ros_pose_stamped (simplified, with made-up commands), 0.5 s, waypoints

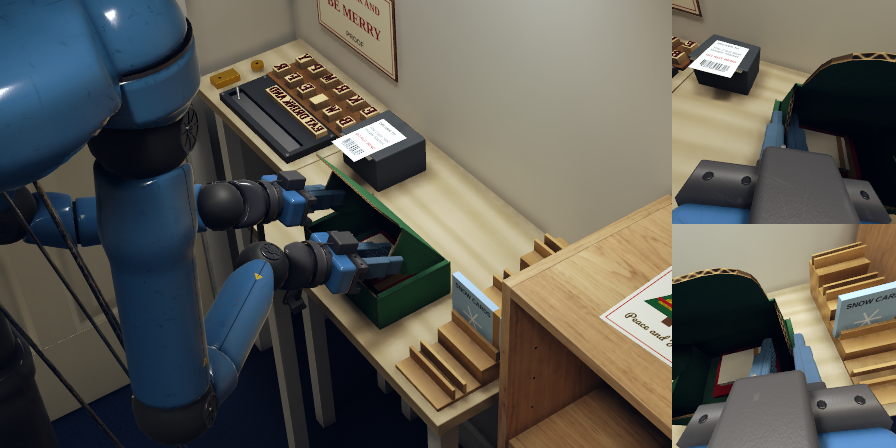R 483 -109 125, 91 -16 -39, -19 -98 -3, 25. L 526 74 118, 92 -9 -39, -8 -100 5, 7. Base. Camera -327 -1095 1284, 45 62 -65, 77 -64 -7
right_pose: {position: {x: 0.4828, y: -0.1095, z: 0.1245}, orientation: {x: 0.830, y: -0.087, z: 0.550, w: 0.039}}
right_gripper: {position: 0.0251}
left_pose: {position: {x: 0.5263, y: 0.0736, z: 0.1176}, orientation: {x: 0.832, y: -0.019, z: 0.552, w: 0.040}}
left_gripper: {position: 0.0069}
base: {forward: 0.0000, left: 0.0000, turn_left: 0.000}

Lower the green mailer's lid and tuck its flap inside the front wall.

right_pose: {position: {x: 0.4315, y: -0.0930, z: 0.1645}, orientation: {x: 0.841, y: 0.176, z: 0.505, w: 0.087}}
right_gripper: {position: 0.0341}
left_pose: {position: {x: 0.5266, y: 0.0729, z: 0.1167}, orientation: {x: 0.834, y: -0.019, z: 0.550, w: 0.039}}
left_gripper: {position: 0.0072}
base: {forward: -0.0001, left: -0.0003, turn_left: 0.000}
